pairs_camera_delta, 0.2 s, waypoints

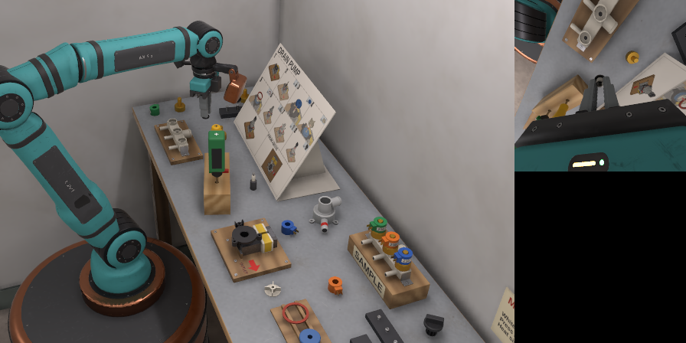R -149 -175 1819, -2 80 60, 30 -57 77, 13. Camera 1112, 2 -80 -60

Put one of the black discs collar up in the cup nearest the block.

position x=-51 y=-11 z=+50 rotation rx=+0.7 ry=-7.6 rz=-5.7 grip=-13
